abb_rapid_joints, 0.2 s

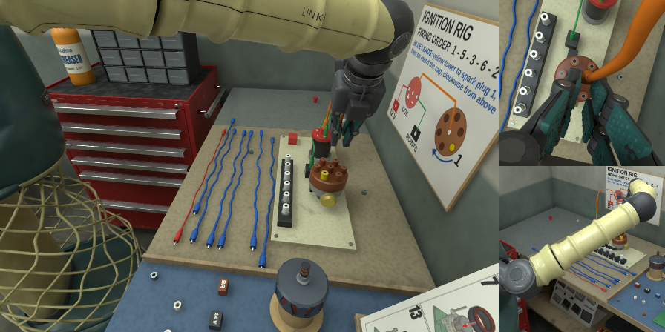R joints 129 51 38 77 -45 -64 -55, 865 -472 228, 17 31 -94, 88 -47 0, 13. Torso joints 658. Base. Camera 507 -868 520, 27 74 -61, 94 -35 -1
MoveAbsJ [128.6,50.8,37.6,77.3,-44.9,-64.0,-55.5], vmax, fine, tool0;
g_MoveTo 13.2;
Set_torso [657.5];
Set_base [0.0,0.0,0.0];

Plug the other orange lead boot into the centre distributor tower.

MoveAbsJ [126.7,50.8,37.4,77.6,-45.2,-62.5,-55.7], vmax, fine, tool0;
g_MoveTo 0.1;
